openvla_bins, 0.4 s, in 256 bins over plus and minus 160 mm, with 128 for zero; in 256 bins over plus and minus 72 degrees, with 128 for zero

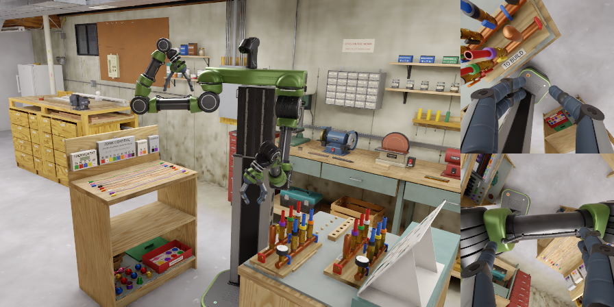R -283 -355 1921, -2 96 26, -100 -1 -4, 126, tips 0 -75 146, 12 74 147, -12 74 147. L 104 210 1567, 1 96 26, -99 4 -14, 36, tips 0 27 145, 12 -26 146, -12 -26 146. Base. Camera 1733, 3 -96 -27

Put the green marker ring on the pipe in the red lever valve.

done
